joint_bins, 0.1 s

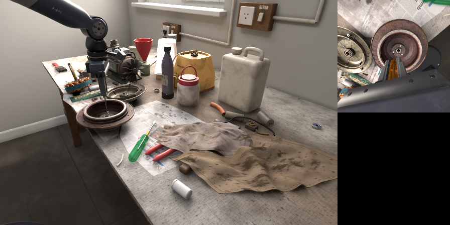R joints -5 50 72 0 58 -147, 586 47 130, 0 0 -100, -48 -88 0, 19. Torso joints 505. Base. Camera 356 -702 461, 50 71 -49, 82 -57 0

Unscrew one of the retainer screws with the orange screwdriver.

128 128 129 128 127 172 1 128 128 128 128
